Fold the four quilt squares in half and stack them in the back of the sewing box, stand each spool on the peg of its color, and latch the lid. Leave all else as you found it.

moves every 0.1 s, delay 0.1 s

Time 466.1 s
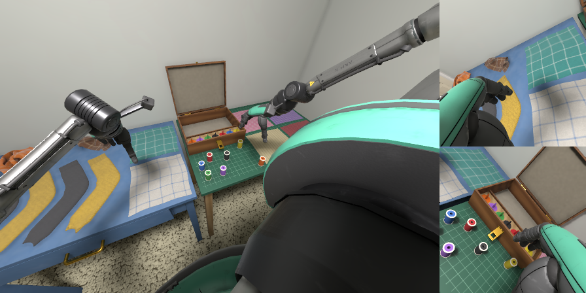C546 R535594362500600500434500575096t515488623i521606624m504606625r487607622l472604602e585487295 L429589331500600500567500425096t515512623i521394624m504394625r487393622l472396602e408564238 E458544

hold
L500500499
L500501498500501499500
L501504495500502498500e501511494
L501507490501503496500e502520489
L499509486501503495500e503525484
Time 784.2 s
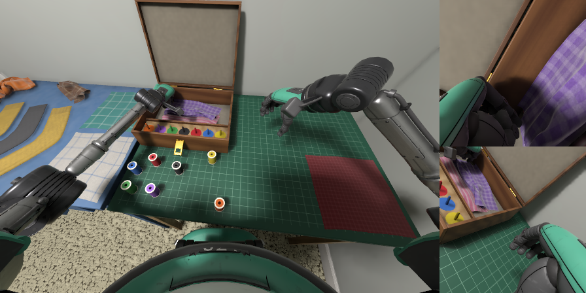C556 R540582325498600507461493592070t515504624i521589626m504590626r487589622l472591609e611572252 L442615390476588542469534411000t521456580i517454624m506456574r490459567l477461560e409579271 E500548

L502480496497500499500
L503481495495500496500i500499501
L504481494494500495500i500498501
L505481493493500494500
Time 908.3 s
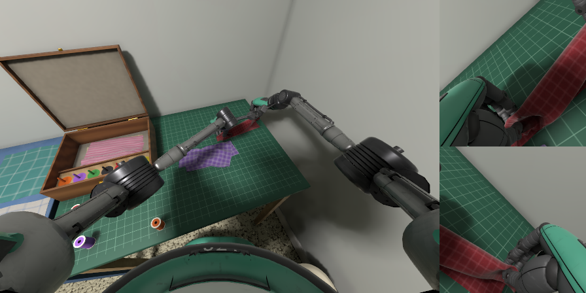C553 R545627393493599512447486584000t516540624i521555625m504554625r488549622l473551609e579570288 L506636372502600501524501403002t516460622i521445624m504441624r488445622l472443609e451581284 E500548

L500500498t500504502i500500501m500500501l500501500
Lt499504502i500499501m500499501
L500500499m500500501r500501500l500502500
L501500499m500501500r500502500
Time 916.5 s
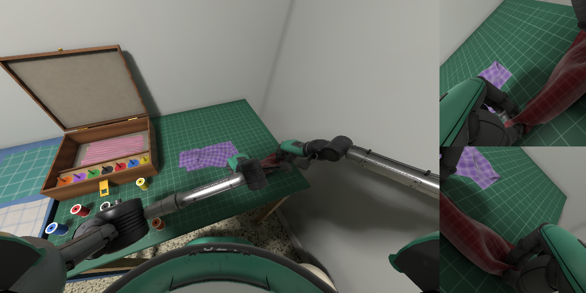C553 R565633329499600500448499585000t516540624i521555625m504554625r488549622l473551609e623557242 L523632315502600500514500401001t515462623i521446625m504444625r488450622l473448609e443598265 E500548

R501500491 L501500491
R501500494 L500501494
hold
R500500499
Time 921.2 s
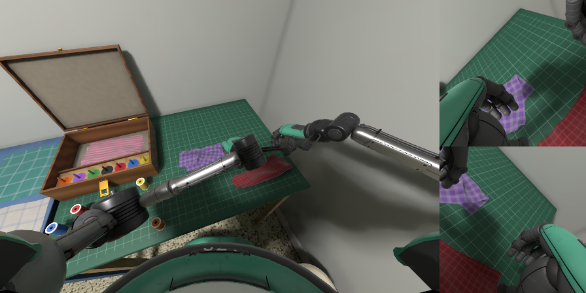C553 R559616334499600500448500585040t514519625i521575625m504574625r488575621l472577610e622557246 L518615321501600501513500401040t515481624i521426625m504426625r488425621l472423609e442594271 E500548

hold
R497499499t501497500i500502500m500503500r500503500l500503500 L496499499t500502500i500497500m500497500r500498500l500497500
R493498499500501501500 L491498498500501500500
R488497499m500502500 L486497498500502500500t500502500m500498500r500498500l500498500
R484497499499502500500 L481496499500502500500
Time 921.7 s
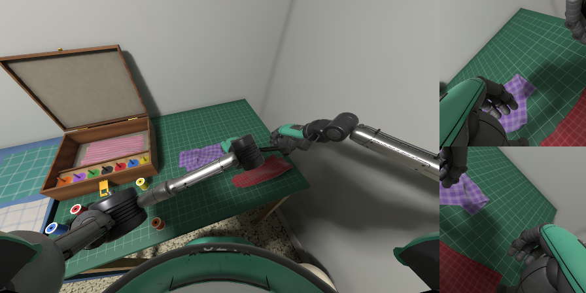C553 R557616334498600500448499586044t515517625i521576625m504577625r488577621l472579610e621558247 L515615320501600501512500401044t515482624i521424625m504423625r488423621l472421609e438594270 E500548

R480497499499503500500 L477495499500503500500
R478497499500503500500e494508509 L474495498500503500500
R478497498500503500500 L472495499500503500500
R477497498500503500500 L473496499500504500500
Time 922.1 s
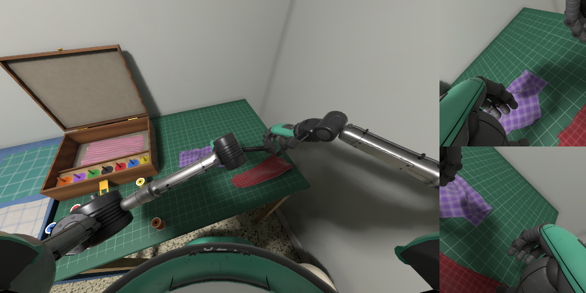C553 R550615334498600499451500587045t515517625i521577625m504577625r488578621l472579610e619561250 L506613320502600501509501400045t515483624i521423625m504423625r488423621l472421609e431594268 E500548

R477498498500504500500 L473497500500504500500e471495494
R477499498500503500500 L474498501500503500500e472494494
R477499498500503500500 L474498502500503500500
R477499498500503500500 L474498503500503500500
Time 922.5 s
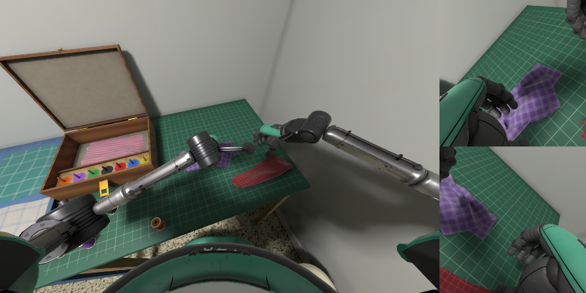C553 R539614333497600499456500590045t515517625i521577625m504577625r488578621l472579610e614568256 L493612320502600501502501400045t515483624i521423625m504423625r488423621l472421609e416592264 E500548

R476500497500504500500 L474499503500503500500
R476501498500504500500 L474500504500503500500
R476501498500504500500 L474501504500502500500
R476503497500505500500 L474501505500502500500
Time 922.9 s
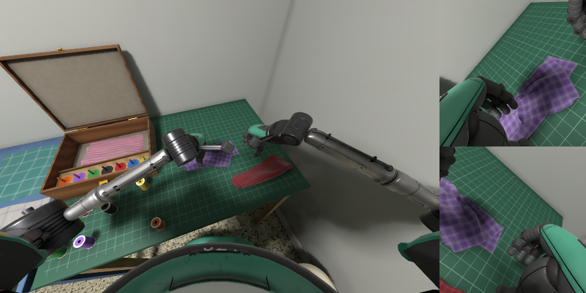C553 R528614332497600499462500592045t515517625i521577625m504577625r488578621l472579610e607574261 L482612322502600501498501400045t515483624i521423625m504423625r488423621l472421609e405588259 E500548

R476504497500505500500 L474502506500503500500
R476506497500505500500 L474502507
R475507497500505500500 L475504507500502500500e479485490
R475507497500504500500 L475504508500502500500
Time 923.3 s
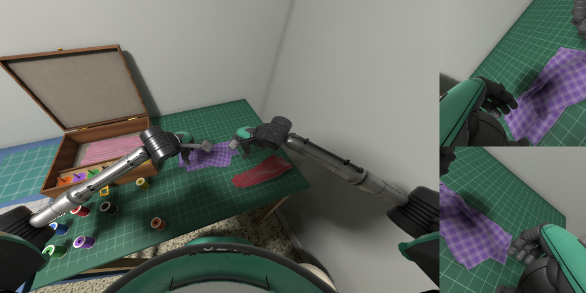C553 R518616331497600499469500595045t515517625i521577625m504577625r488578621l472579610e598581265 L471613325502600501495501400045t515483624i521423625m504423625r488423621l472421609e395582255 E500548

R477507498500504500500 L477504508500502500500
R481507498500504499500 L480504507500502500500
R486505498 L485503506
R490503498500502500500 L490502504500501500500
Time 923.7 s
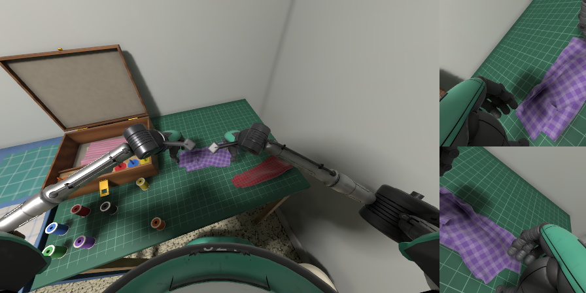C553 R509619330498600499475501597045t515517625i521577625m504577625r488578621l472579610e590585267 L461615328502600501492501400045t515483624i521423625m504423625r488423621l472421609e390578251 E500548

hold
R499500499 L499500500
R500500500
hold
hold
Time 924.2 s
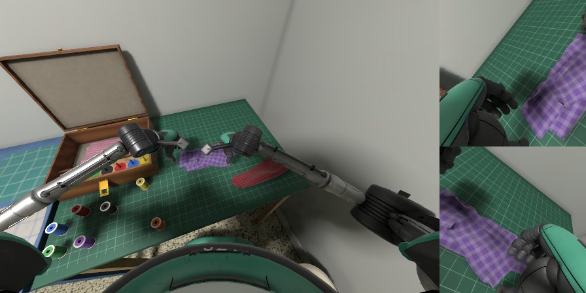C553 R507620330498600499476501597045t515517625i521577625m504577625r488578621l472579610e589586268 L459615329502600501491501400045t515483624i521423625m504423625r488423621l472421609e389577251 E500548

R498501501500501500500
R497503502500503500500
R496505504500505500500
R495507505500506500500
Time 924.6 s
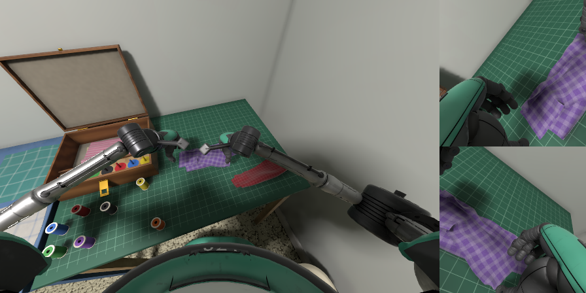C553 R506622331498600499480501598045t515517625i521577625m504577625r488578621l472579610e587587268 L459615329502600501491501400045t515483624i521423625m504423625r488423621l472421609e389577251 E500548

R493509506500508500500
R493512506500509500500
R494512505501509500500e487504503
R495512505501509500500
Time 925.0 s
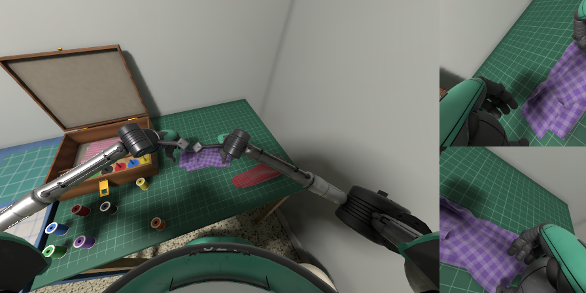C553 R503626333497600499491501600045t515517625i521577625m504577625r488578621l472579610e582589269 L459615329502600501491501400045t515483624i521423625m504423625r488423621l472421609e389577251 E500548

R496512505500508500500
R496513503499506499500
R498512503500504499500
R498511502500503500500
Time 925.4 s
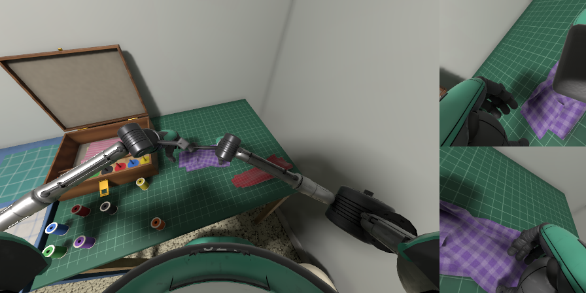C553 R501632335498600499503501600045t515517625i521577625m504577625r488578621l472579610e576591269 L459615329502600501491501400045t515483624i521423625m504423625r488423621l472421609e389577251 E500548

R499508501500502500500
R499505501500502500500
R499503501
R500501500
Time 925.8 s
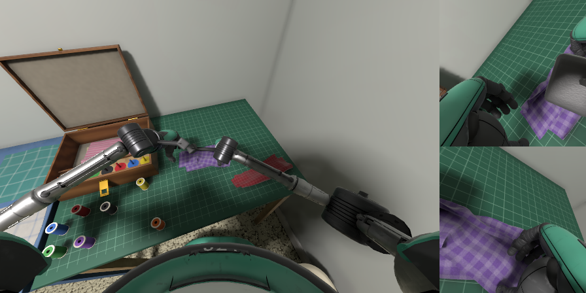C553 R501635336498600499505501600045t515517625i521577625m504577625r488578621l472579610e575592269 L459615329502600501491501400045t515483624i521423625m504423625r488423621l472421609e389577251 E500548

hold
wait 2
R500501500
R500502500
R500502500
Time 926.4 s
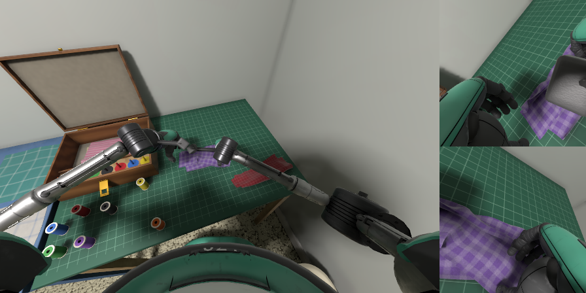C553 R501635336498600499505501600045t515517625i521577625m504577625r488578621l472579610e575592269 L459615329502600501491501400045t515483624i521423625m504423625r488423621l472421609e389577251 E500548

R500502500
R500502500
R500502499
R500502499
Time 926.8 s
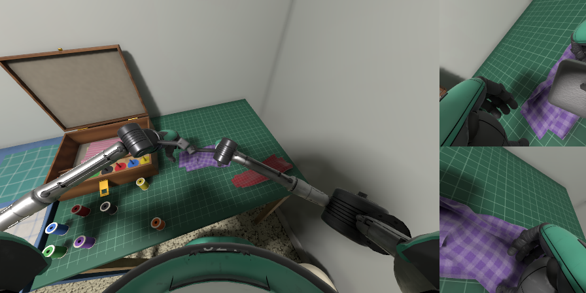C553 R501636336498600499505501600045t515517625i521577625m504577625r488578621l472579610e575592268 L459615329502600501491501400045t515483624i521423625m504423625r488423621l472421609e389577251 E500548

R500503500
hold
hold
R500502499
hold
Rt500500499
Ri500501500m501500501
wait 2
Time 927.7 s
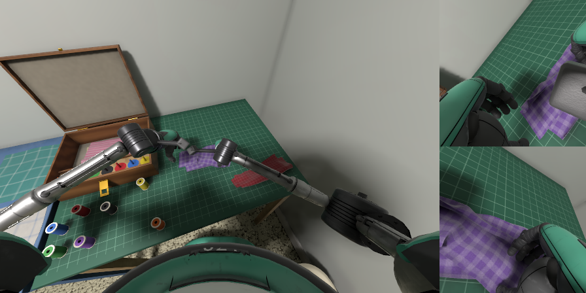C553 R501636336498600500505500600045t515517624i521577625m504577625r488578621l472579610e575592269 L459615329502600501491501400045t515483624i521423625m504423625r488423621l472421609e389577251 E500548

Rt500502500i500498500m500498500r500498500l500499500
R500502499t500508500i500492500m500492500r500492500l500493500
R500502497t500511500i500488500m500488500r500489500l500490500
R500502496t500510500i500489500m500489500r500489500l500490500
R500502496t500507500i500494500m500495500r500496500l500496500
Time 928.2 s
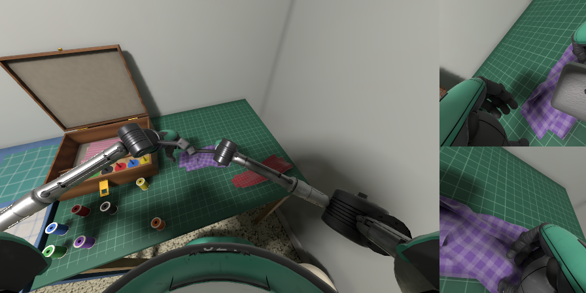C553 R501636335498600500505500600026t515526624i521567626m504567625r488567621l472570610e575592268 L459615329502600501491501400045t515483624i521423625m504423625r488423621l472421609e389577251 E500548

R500502496t500501501i500496500m500497501r500497500l500496500
R500502496t500502500m500498500
R500502496i500496499r500494500l500494500
R500502496t500509497i499493498m500496499r500493500l500493500
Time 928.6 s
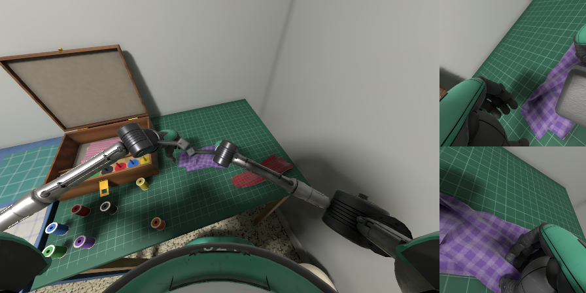C553 R501636334498600500505500600020t516529624i521564626m504564625r488563621l472565610e575593268 L459615329502600501491501400045t515483624i521423625m504423625r488423621l472421609e389577251 E500548

R500502496t499500500i500498500m500499500r500499500l500499500
R500502496t500504499i500497499m500499500r500498500l500498500
Rt501508498i500496499m500498499l500498500
R500502497t500498501i500503501m500501501r500503500l500503500
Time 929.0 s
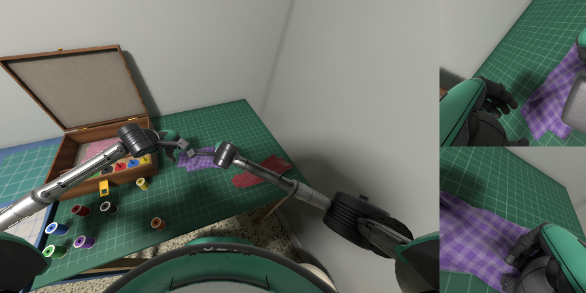C553 R501636333498600500505501600010t516535623i521559624m504562624r488559621l472561610e576593267 L459615329502600501491501400045t515483624i521423625m504423625r488423621l472421609e389577251 E500548

R500502497i500504501
Ri500505501m500503501
Ri500504501m500502501
hold
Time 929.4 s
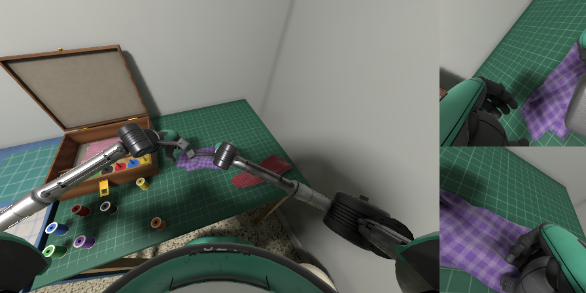C553 R501636332498600500505501600017t515531624i521562625m504563625r488563621l472566610e576593267 L459615329502600501491501400045t515483624i521423625m504423625r488423621l472421609e389577251 E500548

Ri500503501
hold
Rm499501501
hold
Ri500503500
R501503499501500500500m500501501
R501503499502500500500i501503501
R501503499502500500500
R501503499503500499500i500499500
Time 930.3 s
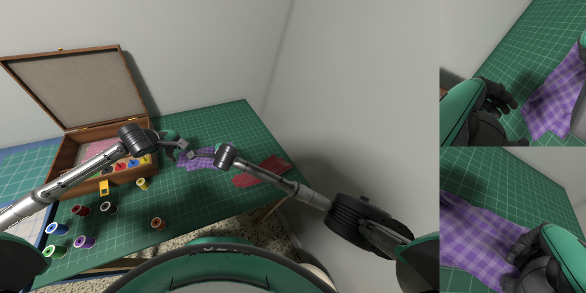C553 R501636332498600502505498600019t515531624i521565626m504563625r488563621l472566610e576593266 L459615329502600501491501400045t515483624i521423625m504423625r488423621l472421609e389577251 E500548

hold
Ri500498499
hold
Rt500498501i500499500
Rt500501501i500498501m500496500r500498500l501496499
Rt500503500i500496500m500494499r500496500l501493499
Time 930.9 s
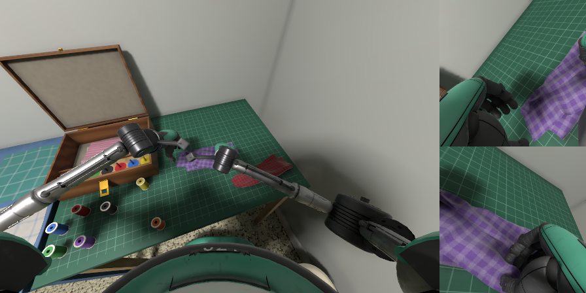C553 R501636332498600504505496600017t515531624i521563625m504564626r488563621l472565610e576593266 L459615329502600501491501400045t515483624i521423625m504423625r488423621l472421609e389577251 E500548

R501502501t500505500i500494500m500493499r500496500
R501502501t500505500i500493500m500494500r500495500l500496500
R501501501t500505500m500495500r500495500l500496500
R501501501t500507500i500493500m500495500r500495500l500496500
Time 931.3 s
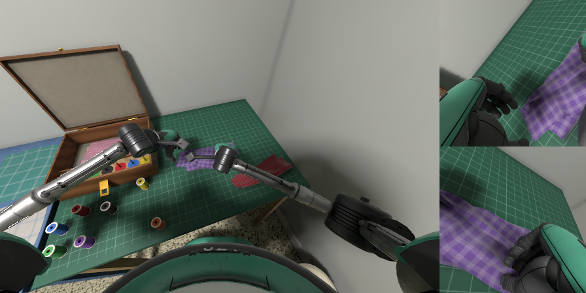C553 R500636332498600504505496600008t515533625i521557626m504556626r488558621l473558609e576593266 L459615329502600501491501400045t515483624i521423625m504423625r488423621l472421609e389577251 E500548

Rt500508499i500493499m500494499r500495500l500496500
Rt500503499i500492498m500494500r500495500l500496500
Rm500495500r500495500l500496500
R501500501t500508498i499498499m501500499r500494500l500495500
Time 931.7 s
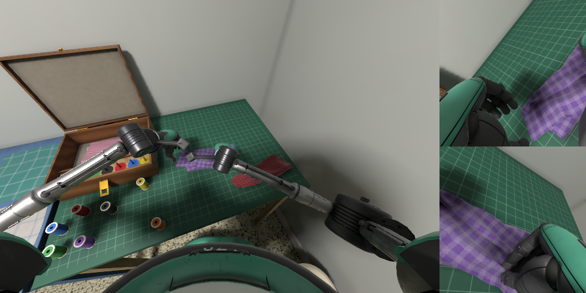C553 R501636332499600504505496600000t515535625i522550625m503550626r488552622l472553609e576593266 L459615329502600501491501400045t515483624i521423625m504423625r488423621l472421609e389577251 E500548

Rt501513497i499497499m501500499
R500501501t501514496i499496498
Ri499494498m500498499
hold
